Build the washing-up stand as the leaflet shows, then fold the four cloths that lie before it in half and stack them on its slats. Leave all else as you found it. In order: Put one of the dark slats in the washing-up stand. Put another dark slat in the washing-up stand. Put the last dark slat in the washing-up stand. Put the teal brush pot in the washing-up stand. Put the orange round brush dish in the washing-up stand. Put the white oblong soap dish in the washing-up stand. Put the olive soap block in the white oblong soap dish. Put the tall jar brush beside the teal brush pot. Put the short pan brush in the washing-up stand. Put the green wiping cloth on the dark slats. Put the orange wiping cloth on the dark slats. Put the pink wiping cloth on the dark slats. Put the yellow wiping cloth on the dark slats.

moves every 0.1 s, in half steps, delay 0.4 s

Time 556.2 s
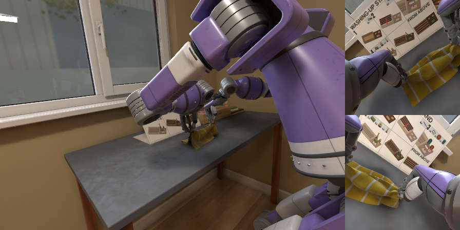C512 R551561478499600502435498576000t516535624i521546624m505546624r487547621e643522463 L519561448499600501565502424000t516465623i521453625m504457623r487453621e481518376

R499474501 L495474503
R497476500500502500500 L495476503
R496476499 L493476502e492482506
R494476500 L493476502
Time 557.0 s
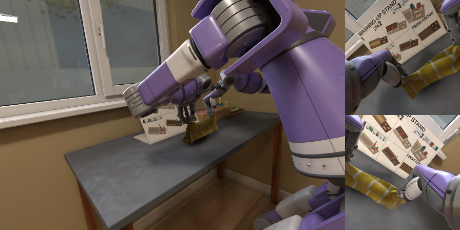C512 R550550478499600502436498577000t516535624i521546624m505546624r487547621e640520467 L517551449498600501565502424000t516465623i521453625m504457623r487453621e479514378

R485482502 L486480501501500501500
R485484502501500501500 L485484502
R483486501 L482486503
R480488501 L480488501
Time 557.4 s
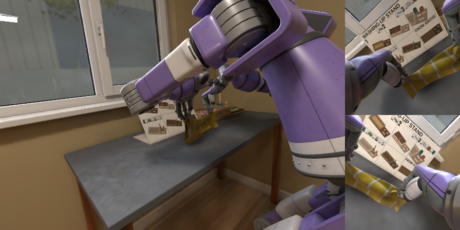C512 R548545478498600502436497577000t516535624i521546624m505546624r487547621e637520468 L515545450499600501565502424000t516465623i521453625m504457623r487453621e477511379

R477490501 L477490501501500501500
R477492501 L476492503
R477496501501500501500 L476494503
R475496502 L476496503
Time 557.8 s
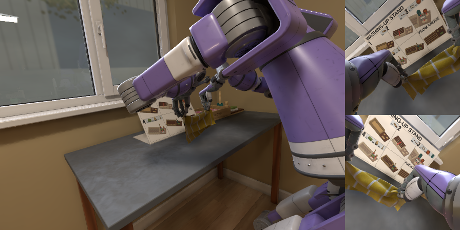C512 R545542478498600503436496577000t516535624i521546624m505546624r487547621e632521469 L511542450498600502565503424000t516465623i521453625m504457623r487453621e475509378

R475496502 L475496502
R473496503 L475496502
R476498503 L475496502501498501500
R476498503501500501500 L476496503
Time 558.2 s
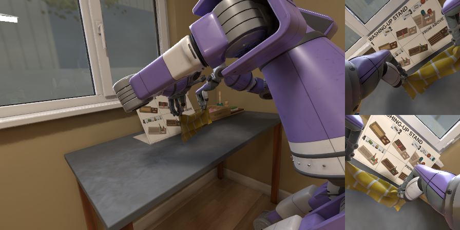C512 R540541479497600503436496576000t516535624i521546624m505546624r487547621e627522470 L506540451497600503565504424000t516465623i521453625m504457623r487453621e473507375

R476496503 L476496503e489488488
R479496503 L477498501
R483498501 L482498503
R489498501 L487498502
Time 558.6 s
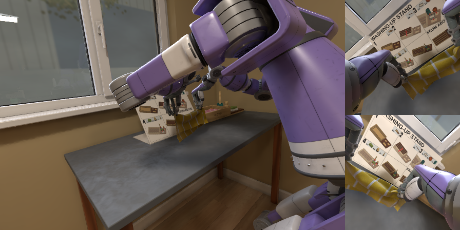C512 R534540479497600504436495576000t516535624i521546624m505546624r487547621e620523471 L500540451497600503565505424000t516465623i521453625m504457623r487453621e472506372

R494500500
R497500500 L499500499
hold
L500500500
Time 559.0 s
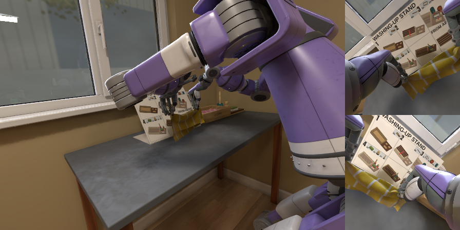C512 R530539480497600504436495576000t516535624i521546624m505546624r487547621e616523471 L496539452497600503565505424000t516465623i521453625m504457623r487453621e470504370

hold
hold
hold
hold
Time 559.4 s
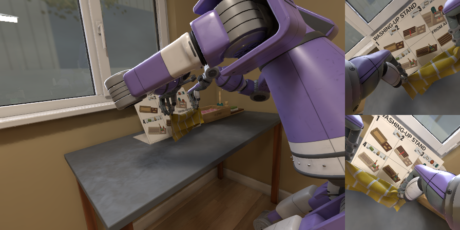C512 R529539480497600504436495576000t516535624i521546624m505546624r487547621e615523471 L496539452497600503565505424000t516465623i521453625m504457623r487453621e470504370

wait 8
B500499500
B500496500
B500492500
B500489500
B501486499
B501484499
B501481499
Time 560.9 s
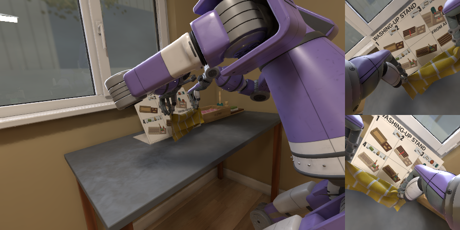C512 R530539480497600504436495576000t516535624i521546624m505546624r487547621e615523471 L496539452497600504565505424000t516465623i521453625m504457623r487453621e470504370

B500478499
B500475499
B501473499
B501471499
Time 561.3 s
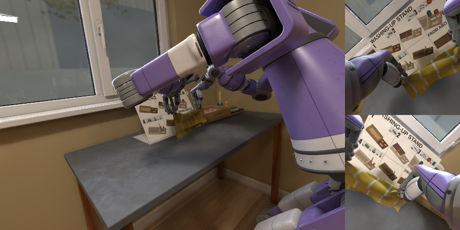C512 R534539484497600504436495577000t516535624i521546624m505546624r487547621e620523475 L500539456497600504565505424000t516465623i521453625m504457623r487453621e474504374

B501469499
B501467499
B501465499
B501464499
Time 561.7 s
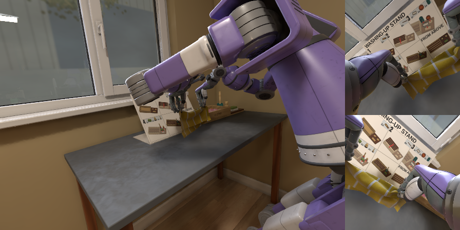C512 R542539492496600504436495577000t516535624i521546624m505546624r487547621e628523482 L509539463497600504565505424000t516465623i521453625m504457623r487453621e482504382

B501462499
B501462499
B501461499
B502460499
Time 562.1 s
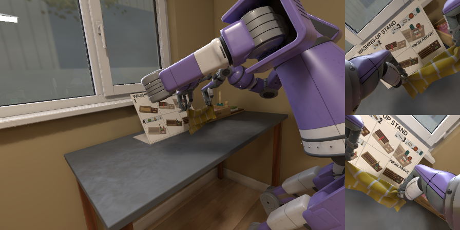C512 R553539502497600504436495577000t516535624i521546624m505546624r487547621e639523492 L519539473497600504565505424000t516465623i521453625m504457623r487453621e493504392

B502459498
B501460498
B501461499
B501462499
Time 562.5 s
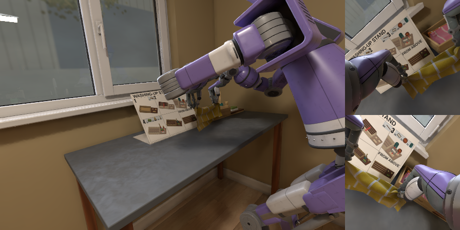C512 R566539513497600504437495577000t516535624i521546624m505546624r487547621e651523503 L532539485497600504564505424000t516465623i521453625m504457623r487453621e505504403

B501463499
B501464499
B501464499
B501466498
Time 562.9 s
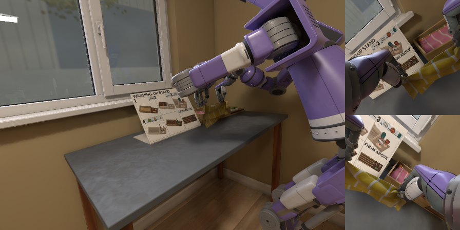C512 R579539525497600504437495577000t516535624i521546624m505546624r487547621e664523515 L545539497497600504564505423000t516465623i521453625m504457623r487453621e518504416

B501468499
B501471499
B501473499
B501476499
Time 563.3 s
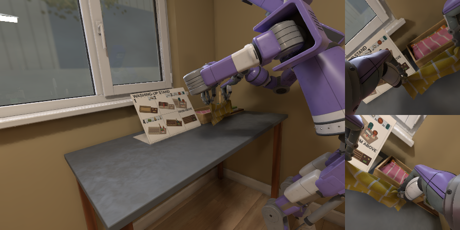C512 R591539536497600504437495578000t516535624i521546624m505546624r487547621e677523525 L557539508497600504564505423000t516465623i521453625m504457623r487453621e530504427

B501477499
B500480499
B500483500
B500486500
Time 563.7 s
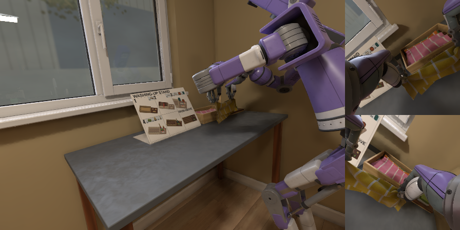C512 R601539545496600504437495578000t516535624i521546624m505546624r487547621e687523534 L567539517497600503564505423000t516465623i521453625m504457623r487453621e539504436

B501489500
B501492499
hold
hold
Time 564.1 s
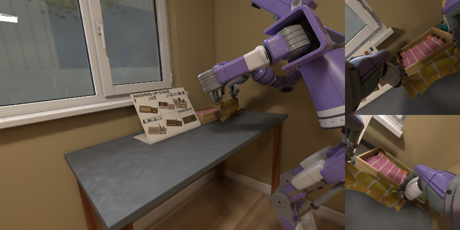C512 R608539551496600504438495578000t516535624i521546624m505546624r487547621e693523539 L574539523497600503563505423000t516465623i521453625m504457623r487453621e546504442

hold
hold
hold
hold
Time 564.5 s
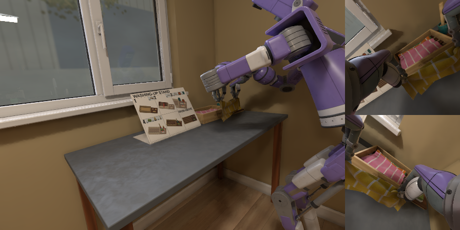C512 R611539553496600504438495578000t516535624i521546624m505546624r487547621e696523542 L577539526497600503563505423000t516465623i521453625m504457623r487453621e549504445

hold
hold
hold
hold
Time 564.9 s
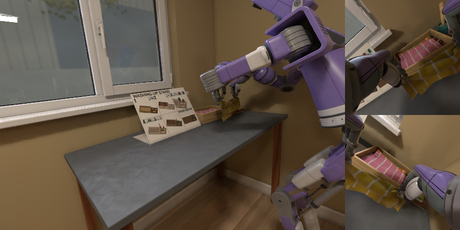C512 R611539553497600504438495578000t516535624i521546624m505546624r487547621e696523542 L576539526497600504563505423000t516465623i521453625m504457623r487453621e548504444

hold
Li497517492
hold
hold
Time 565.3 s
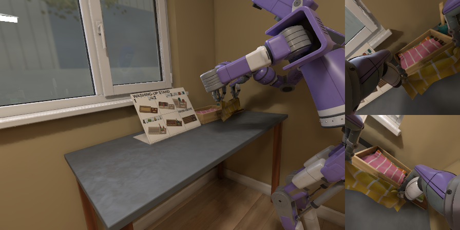C512 R611539553497600504438495578000t516535624i521546624m505546624r487547621e696523542 L576539526497600504563505423000t516465623i521453625m504457623r487453621e549504444

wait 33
R499498502 L499498502
R496496502 L496496502
R491490505 L491490505
R486486507 L486486507
R482480509 L481482510
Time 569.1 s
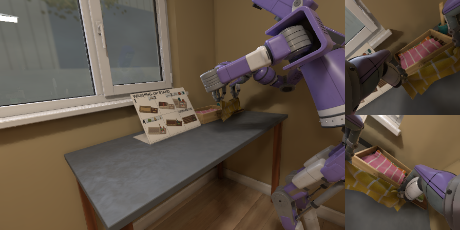C512 R611539553497600504438495578000t516535624i521546624m505546624r487547621e696523542 L576539526497600504563505423000t516465623i522452625m504457623r487453621e549504444

R480476512 L477478512500502500500
R477476512 L477474512
R477476512500502500500 L476474513
R477476512 L476476513
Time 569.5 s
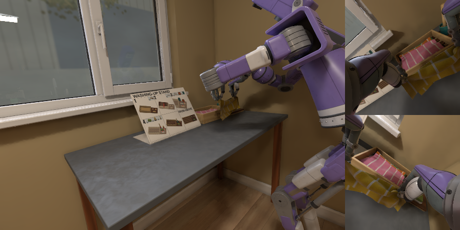C512 R608537554497600504438495578000t516535624i521546624m505546624r487547621e694523542 L574537527497600503563505423000t516465623i522452625m504457623r487453621e548503445

R478476513 L477478515503502500500
R477478515 L477480515
R476482516 L476482516
R476484519 L476484519
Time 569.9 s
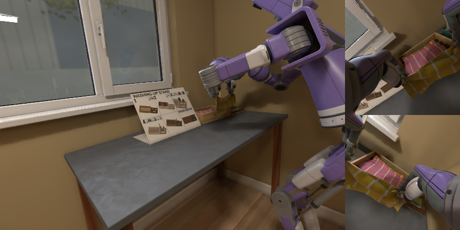C512 R604531557497600504438495579000t516535624i521546624m505546624r487547621e687520544 L569531530497600503563505422000t516465623i522452625m504457623r487453621e547500445

R478486520 L478486520
R476490522 L476490522
R476494522 L477494525e501486511
R477496525 L475496526
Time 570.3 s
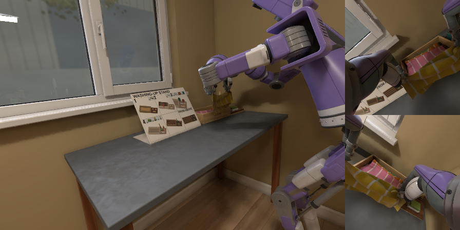C512 R599527560497600504438495579000t516535624i521546624m505546624r487547621e681518545 L564527533497600504562505422000t516465623i522452625m504457623r487453621e547498445

R477498528 L478498526
R477500528 L478500526
R478500526 L477500528
R478500529 L476500529
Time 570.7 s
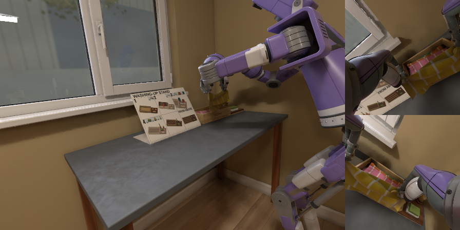C512 R594525565497600504438495579000t516535624i521546624m505546624r487547621e677515546 L559525538497600504562505422000t516465623i522452625m504457623r487453621e547495448

R477498528 L477498528
R481500523 L481498523
R485500518 L486500517
R491500511 L491500511
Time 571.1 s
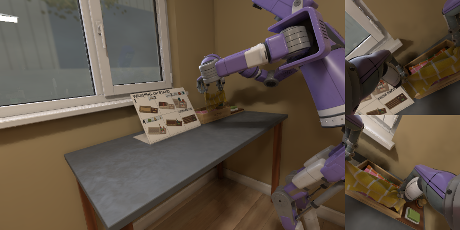C512 R589525571497600504438495579000t516535624i521546624m505546624r487547621e673513546 L554525544497600504562505422000t516465623i522452625m504457623r487453621e548494451

R495500506 L494500508
hold
hold
hold
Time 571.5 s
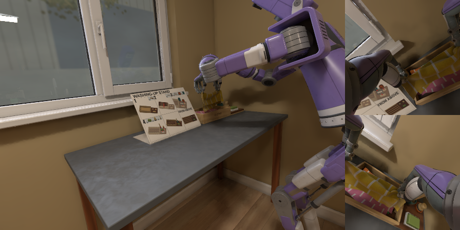C512 R585525576497600504438495579000t516535624i521546624m505546624r487547621e669511546 L550525549497600504562505422000t516465623i522452625m504457623r487453621e550493454

R502500501 L500500500
hold
R502500504 L502500501500502500500
hold
